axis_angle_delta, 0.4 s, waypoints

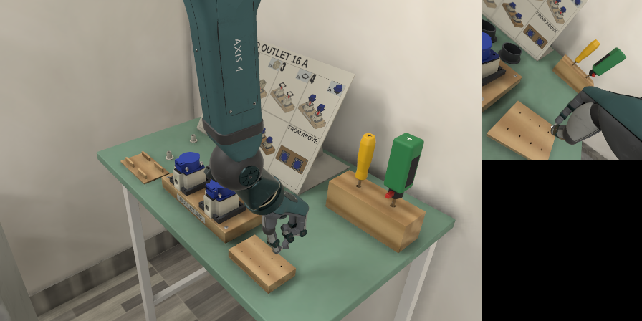R 102 -493 67, -3 6 -100, 10 -99 -6, 0, tips 15 37 124, 16 57 125, 6 44 73. Base. Camera -371 -174 608, 75 -38 -54, -44 -90 1

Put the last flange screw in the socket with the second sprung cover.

position: 3.3 -0.1 1.5; rotation: 0.49 -0.36 -0.80 37.4; thumb: 0.0 0.1 0.0; index: 0.0 -0.1 -0.1; middle: 0.0 0.0 0.0
base: 0.0 0.0 0.0
